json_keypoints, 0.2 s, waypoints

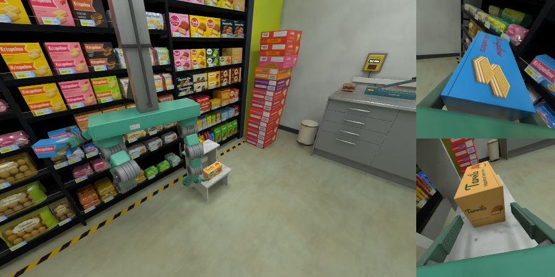R 202 -463 302, 21 -92 -34, -98 -22 0, 104. L 284 512 957, 33 88 -34, 94 -35 0, 83. Base. Camera -983 186 1484, 75 -45 -48, -52 -85 -3
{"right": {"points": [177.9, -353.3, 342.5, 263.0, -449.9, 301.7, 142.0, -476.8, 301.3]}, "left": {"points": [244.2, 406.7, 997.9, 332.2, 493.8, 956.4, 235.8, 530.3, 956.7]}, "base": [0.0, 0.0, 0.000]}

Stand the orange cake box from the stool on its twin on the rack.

{"right": {"points": [182.1, -365.8, 342.6, 266.5, -463.1, 302.0, 145.3, -488.9, 301.1]}, "left": {"points": [244.9, 406.7, 997.6, 330.3, 495.6, 957.3, 237.4, 529.8, 957.2]}, "base": [0.5, -0.4, -0.001]}
